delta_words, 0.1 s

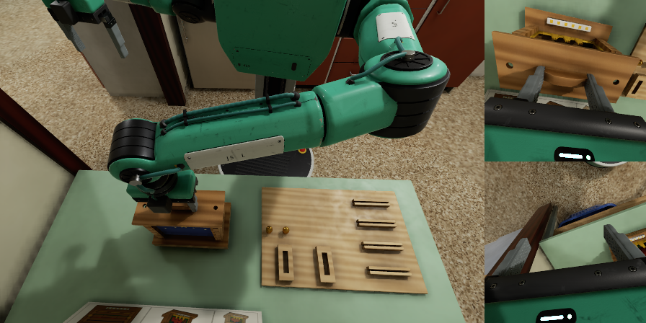R -348 320 528, 0 100 0, 97 0 -25, 110. L -149 474 187, 1 100 1, 100 -1 -4, 59. Base. Camera 656, -2 85 53, 100 2 0

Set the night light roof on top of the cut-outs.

R right 0 L down 6 away 1 close 10 B500500500
